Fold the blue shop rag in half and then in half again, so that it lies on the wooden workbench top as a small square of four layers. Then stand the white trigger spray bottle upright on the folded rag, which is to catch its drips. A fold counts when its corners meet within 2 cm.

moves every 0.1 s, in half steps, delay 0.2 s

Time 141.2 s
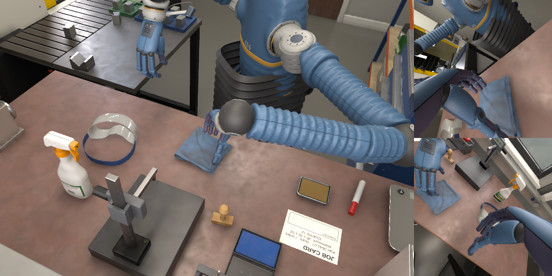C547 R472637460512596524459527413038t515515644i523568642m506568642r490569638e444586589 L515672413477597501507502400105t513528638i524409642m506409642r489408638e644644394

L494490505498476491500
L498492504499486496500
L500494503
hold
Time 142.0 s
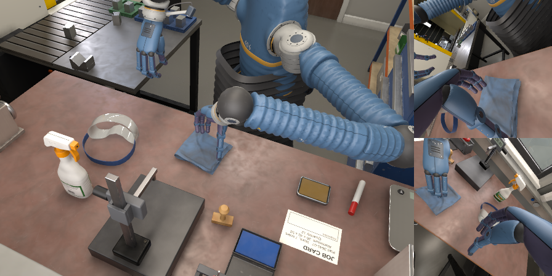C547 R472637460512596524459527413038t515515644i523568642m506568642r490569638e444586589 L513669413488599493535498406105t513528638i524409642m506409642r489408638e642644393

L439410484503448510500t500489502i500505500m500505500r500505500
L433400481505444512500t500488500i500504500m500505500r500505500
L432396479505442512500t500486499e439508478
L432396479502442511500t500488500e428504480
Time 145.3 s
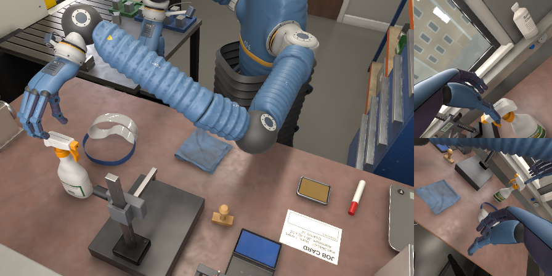C547 R472637460512596524459527413038t515515644i523568642m506568642r490569638e444585589 L420623379488595472538530588062t515497643i523420642m506420642r489419638e542639397

hold
L500508503
L501524502
L503540500500502500500
L503546500e516524491
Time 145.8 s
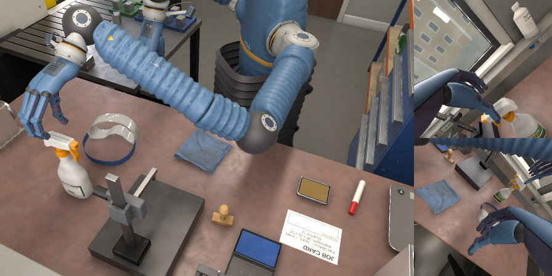C547 R472637460512596524459527413038t515515644i523568642m506568642r490569638e444585589 L420623379488595472538530588062t515497643i523420642m506420642r489419638e542639397

L503542500500502500500
L503532500
L500522503
L501514504
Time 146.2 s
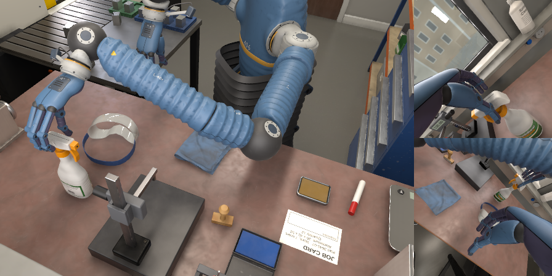C547 R472637460512596524459527413038t515515644i523568642m506568642r490569638e444586589 L420633378488595472539530587062t515497643i523420642m506420642r489419638e546644395

hold
L501500502
L501496502
hold
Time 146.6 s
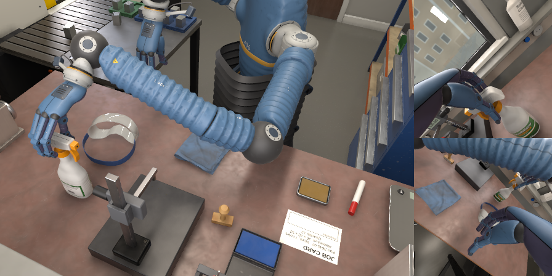C547 R472637460512596524459527413038t515515644i523568642m506568642r490569638e444585589 L420637378488595472539530587062t515497643i523420642m506420642r489419638e547646394

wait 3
L501494504
hold
hold
L500496503
hold
hold
Lt500496500i500503500m500504500r500504500
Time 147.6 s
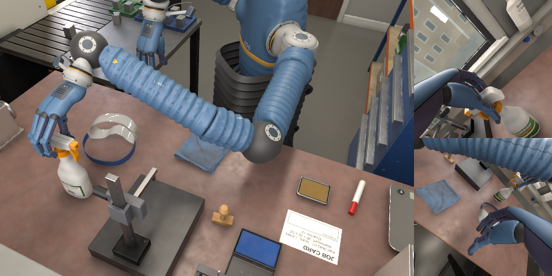C547 R472637460512596524459527413038t515515644i523568642m506568642r490569638e444586589 L420637378488595473539530587062t515497643i523420642m506420642r489419638e547646394

Lt500495501i500505500m500505500r500505500
Lt500495501m500505500r500505500
Lt500495500i500505500m500505500r500505500
Lt500496500i500505500m500505500r500505500
Lt500496500i500505500m500505500r500505500
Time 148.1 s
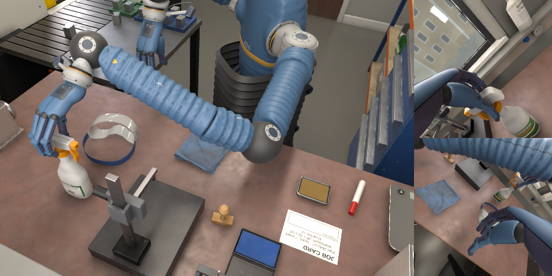C547 R472637460512596524459527413038t515515644i523568642m506568642r490569638e444585589 L420638378488595473539530587053t515492644i523424642m506425642r489424638e546646394

Lt499500500i500505500m500505500r500505500
Lt500501500i500504500m500505500r500505500
Lt500501500i500504500m500505500r500505500
Li500504500m500505500r500505500
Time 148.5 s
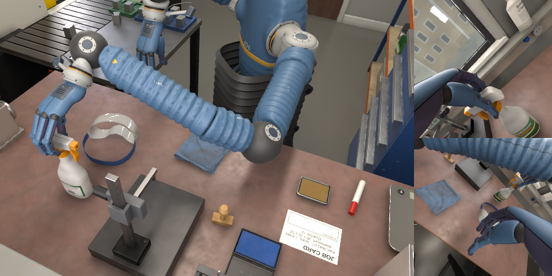C547 R472637460512596524459527413038t515515644i523568642m506568642r490569638e444585589 L420638378488595472539530587042t515488644i523430642m506431642r489430638e546646394

Li500504500m500505500r500505500
Li500504500m500505500r500505500
Li500504500m500505500r500505500
Li500504500m500505500r500505500
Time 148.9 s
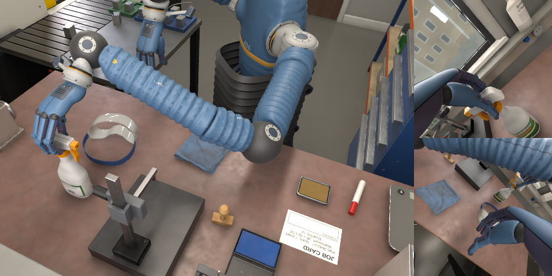C547 R472637460512596524459527413038t515515644i523568642m506568642r490569638e444585589 L420638378488595472539530587038t515489644i523435642m506437642r489436638e546646394

Li500504500m500505500r500505500
Li500504500m500505500r500505500
Li500504500m500501500r500501500
Li500505500
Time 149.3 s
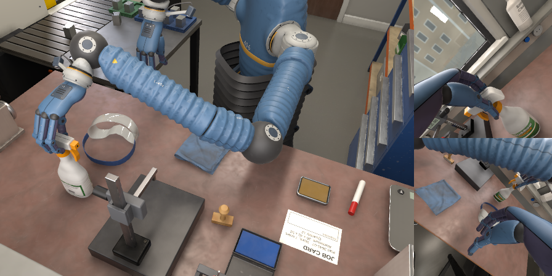C547 R472637460512596524459527413038t515515644i523568642m506568642r490569638e444585589 L420637378488595472539530587033t515489644i523440642m506443642r489442638e546646394

Lt499500500i500505500m500499499
Lt500486502i499506498m500506498r500503499
Lt501469501i498513493m500510496r500504498
Lt502455498i496519490m500512495r501506498
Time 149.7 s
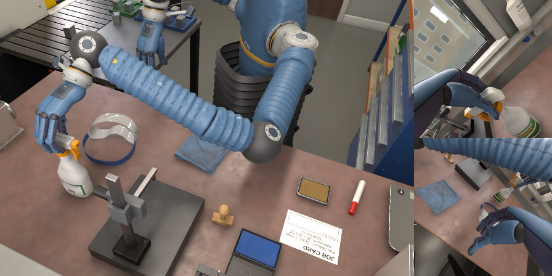C547 R472637460512596524459527413038t515515644i523568642m506568642r490569638e444586589 L420637378488595472539530587031t515490644i523444643m506444642r489443638e546646394

L503494503t502458497m499512494r501506498
L503492503t502459497i497521490m499513494
L500486503
L501478504r500506498
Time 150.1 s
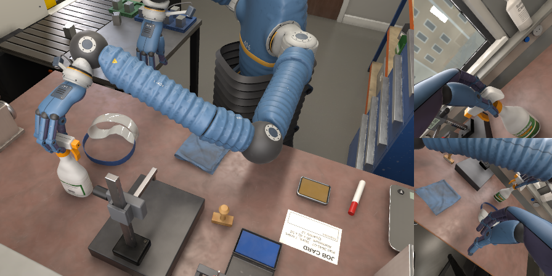C547 R472637460512596524459527413038t515515644i523568642m506568642r490569638e444586589 L420637378488595473539530587025t515485645i521444642m506445642r490445637e546646394

L502464506
L502454506
L502450506
L501456504
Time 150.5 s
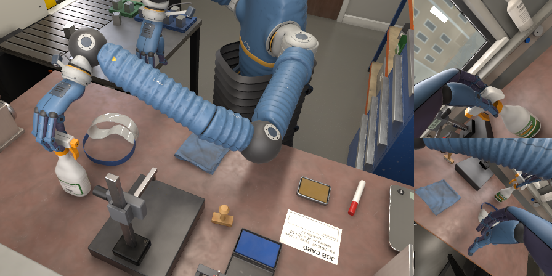C547 R472637460512596524459527413038t515515644i523568642m506568642r490569638e444585589 L420635378488595473539530587025t515485645i524445642m506445642r489445638e546645395

L503470503
L503484503
hold
hold
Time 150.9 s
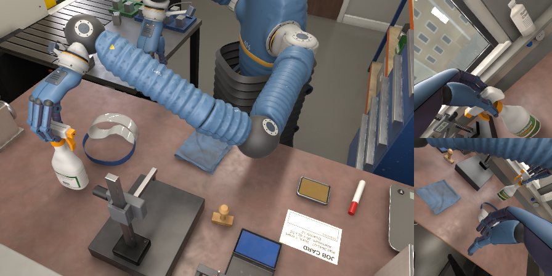C547 R472637460512596524459527413038t515515644i523568642m506568642r490569638e444585589 L420628378488595473539530587025t516485645i524445642m506445642r489445638e544642396

L511478509498502501500
L522462513500504500500e510488497
L537442518500506500500e519482494
L548432525500506500500e523480493
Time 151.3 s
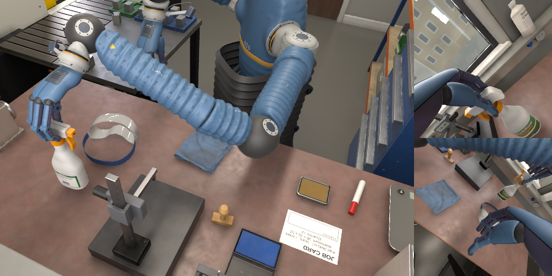C547 R472637460512596524459527413038t515515644i523568642m506568642r490569638e444585589 L420627378488595472539530587025t516485645i524445642m506445642r489445638e544642396

L561430532500510500500e535486489
L575438536500512500500e545492485
L585450541500516500500e560500480
L593462544502518499500e571504479
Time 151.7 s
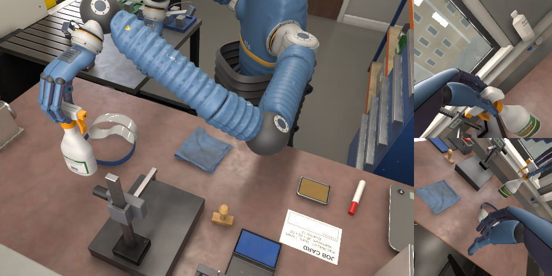C547 R472636460512596524459527413038t515515644i523568642m506568642r490569638e444585589 L430615383486595473544531585025t516485645i524445642m506445642r489445638e550637394

L598484547502520499500e578518478
L597488546502522499500e585514480
L597496546502522499500
L598504547502520499500
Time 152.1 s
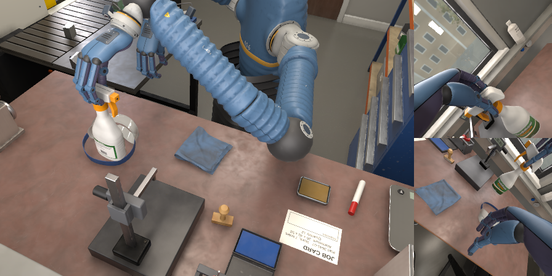C547 R472637460512596524459527413038t515515644i523568642m506568642r490569638e444586589 L449609391483595475554531578025t515485645i524445642m506445642r489445638e565638389

L597510546502520499500
L594512546502520499500
L594518546502520499500e612512496
L594522546502520499500
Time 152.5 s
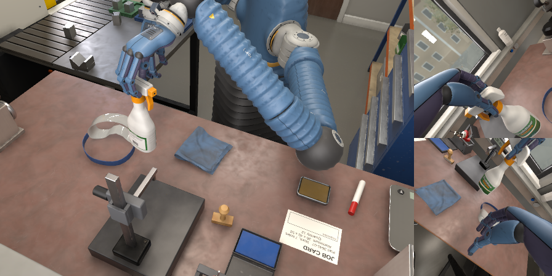C547 R472637460512596524459527413038t515515644i523568642m506568642r490569638e444585589 L469611400479595477565531569025t516485645i524445642m506445642r489445638e584641385

L596522544503518500500
L595522543503518500500
L592530543502518499500
L586536542502518499500
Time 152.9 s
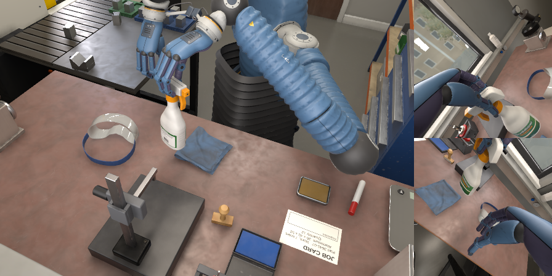C547 R472637460512596524459527413038t515515644i523568642m506568642r490569638e444586589 L489616408476595480574531559025t516485645i524445642m506445642r489445638e608643385

L566546533502514499500
L545550522503508500500
L520548511503504500500
L508538506500502500500
